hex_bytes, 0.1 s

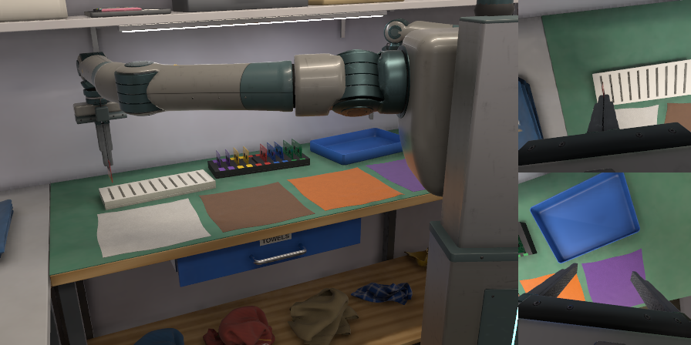R 416 375 1532, 0 100 0, 100 0 -4, 128. L -436 414 1278, 0 100 0, 91 0 42, 1. Base. Camera 534, -1 34 94, 100 4 0

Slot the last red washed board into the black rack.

80080080080080080000081989C7DA800800800FF0800800800
